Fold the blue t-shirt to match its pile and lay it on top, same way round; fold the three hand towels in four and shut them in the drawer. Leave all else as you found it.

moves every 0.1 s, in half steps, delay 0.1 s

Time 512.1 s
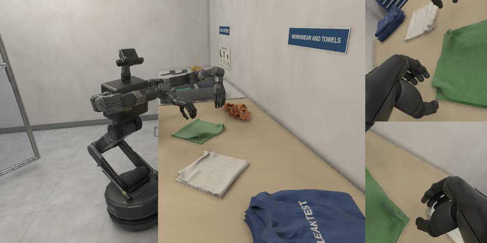C522 R505622580526596489589471465030t515524624i521569625m504569625r487570622l472571609e409583543 L550623630501600496503504600048t515485624i521421625m504421625r488422622l473419609e514595721

R488464511510490518500e502480508 L486460521498474501500
R494480506e503490505
L496496500501496502500
R499498498500500500500
hold
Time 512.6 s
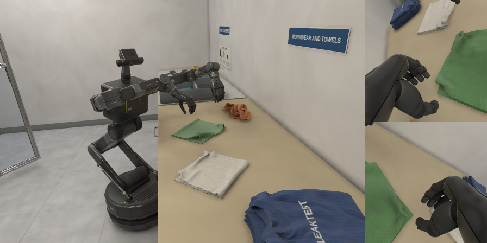C522 R503617582517598495594482469030t515524624i521569625m504569625r487570622l472571609e409580543 L548617633500600495487505599048t515485624i521421625m504421625r488422622l473419609e512594725

hold
hold
L498496501
L498494501
hold
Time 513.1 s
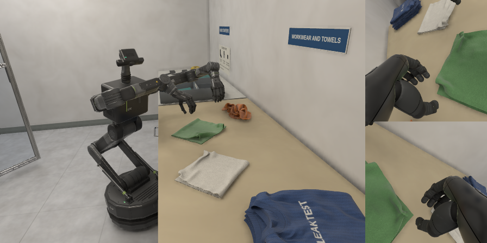C522 R503617583517598495594482469030t515524624i521569625m504569625r487570622l472571609e409580543 L548617634500600495488505599048t515485624i521421625m504421625r488422622l472419609e512594725

hold
hold
R504520498501512502500t500496500i500504500m500504500r500504500l500504500
R511542496503524505500t500494500i500506500m500506500r500506500l500506500
R517558498504532507500
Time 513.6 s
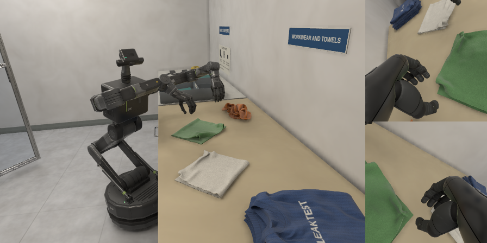C522 R504620582516599494592483465034t515523624i521571625m504571625r487572622l472574609e412581545 L548616634500600495488505599048t515485624i521421625m504421625r488422622l473419609e512594725

R517554498505532504500
R514554497505532504500
R513552495503532505500e538514527
R514554497503530505500
R517554498503530505500
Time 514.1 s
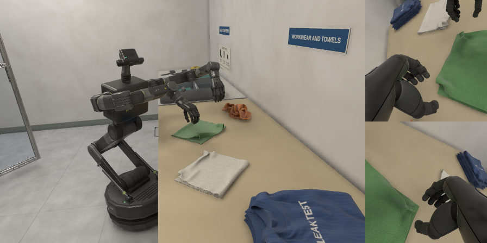C522 R508634581509599495579490440041t515519624i521575625m504575625r487576622l472577609e421586551 L548616634500600495488505599048t515485624i521421625m504421625r488422622l473419609e512594725

R516556496503532505500
R514550497503530505500 L497498499
R508530498502520504500
hold
R497498499
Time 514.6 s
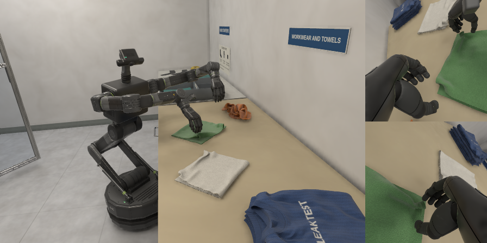C522 R512646581503600496564495423041t515519624i521575625m504575625r487576622l472577609e428591557 L548617634500600495488505599048t515485624i521421625m504421625r488422622l473419609e512594725

hold
hold
R497510499
R497522499
R497530499
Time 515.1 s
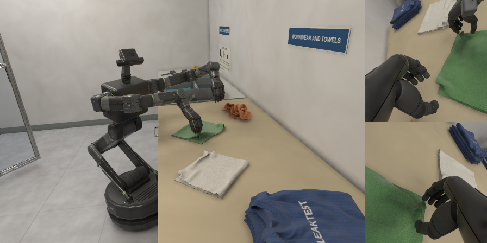C522 R512647581503600496564495423041t515519624i521575625m504575625r487576622l472577609e429593557 L548616634500600495488505599048t515485624i521421625m504421625r488422622l473419609e512594725

R497528499e504512503
R498528501
R496528502
R496530502
R497524499
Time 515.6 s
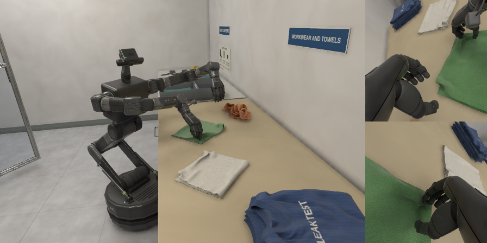C522 R512655581503600496564495423042t515519624i521575625m504575625r487576622l472577609e429597557 L548617634500600495488505599048t515485624i521421625m504421625r488422622l473419609e512594725

R497516499
hold
Rm500501501
hold
hold
hold
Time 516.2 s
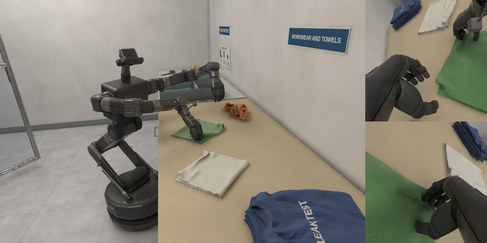C522 R512657581504600496564494424041t515518624i521575625m504575625r487576622l472577609e429598557 L548617634500600495488505599048t515485624i521421625m504421625r488422622l473419609e512594725

R499506498t501493500i500507500m500508500r500506500l501506500
R500506496t501486500i500515500m500515500r500511500l500512500
R502506495t501478500i500522500m500523500r500515500l501513499
R502504495t501476499i500522498m500522499r500513500l500509498
R500504496t501478498i500510499m500508499l500507498
R499504498t501485497i500499500m500498500
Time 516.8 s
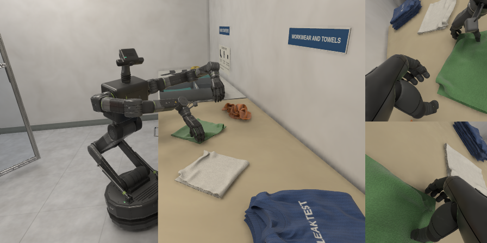C522 R513658580503600496564495423091t515495624i521600624m504600625r487594622l473592608e429598557 L548617634500600495488505599048t515485624i521421625m504421625r488422622l473419609e512594725

R500504496t501493498i500494501m500494500
R501502497t500498500m500496501
R502500495t500502501
R502500495t500505501
R502500495t500508501
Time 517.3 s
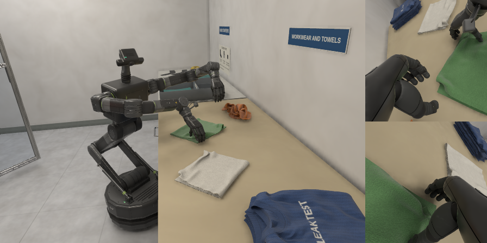C522 R514658579503600496564495423092t515488622i521595625m504594626r487594622l472596607e430598557 L548616634500600495488505599048t515485624i521421625m504421625r488422622l473419609e512594725

R502500495t500510502
R502502495t500509502
R502502495t500509501
R500502496499500498500t501510501
Rt501510501
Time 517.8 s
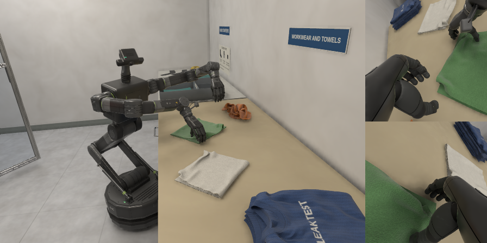C522 R515658578503600497564495424083t515497624i521595625m504594626r487594622l472596607e430599557 L548616634500600495488505599048t515485624i521422625m504421625r488422622l472419609e512594725

R498502496t501508501
Rt501507501
hold
Rt501506501
hold
R496490497t500509500i500493500m500495499r500495500l500488503 L489494488500496500500t500501500i500499500r500499500l500499500
R496468497t500513500i500488500m500489500r500490500e498476501 L476488468500488500500
R497450499t500512500i500487500m500488500r500489500l500490502 L463482449502482499500
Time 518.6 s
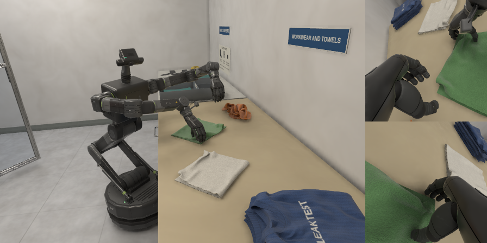C522 R515656577503600497564495424067t515507624i521588625m504589625r487589622l472586609e429597557 L546616631500600495484505599049t515485624i521421625m504421625r488421622l472418609e513593724

R497438499t500503500i500498500m500499500l500498500 L459480442501480497500r500499500e505478472
R496438500t501514499i500493500m500497499r500494500l500497500 L460480444499480498500e505474468
R497440499t500502500i500497500m500496500r500497500l500498500 L461482446500480500500
R488440491500496500500t500509499i500493500m500495500 L466484450500480500500
R470442475500490500500t499496500i500500501m500497500 L475488459500482500500
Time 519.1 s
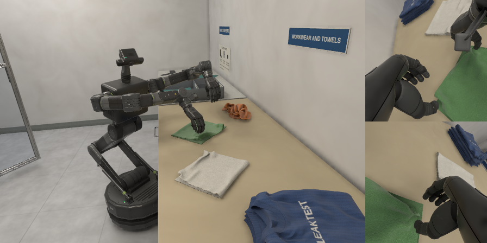C522 R514641577504600496565494424047t516518624i521578625m504581625r487580622l472582609e428589556 L537612617502600496467504594049t515485624i521421625m504421625r488420622l472418609e514587715

R456442461499486498500i500501500m500499500 L486488467497484499500
R451442456499484498500 L488488470497486499500
R451442456499484498500 L489490472499486498500
R452442458499484498500e438472461 L489490472499486498500
R449444457499484498500 L488490470499486498500
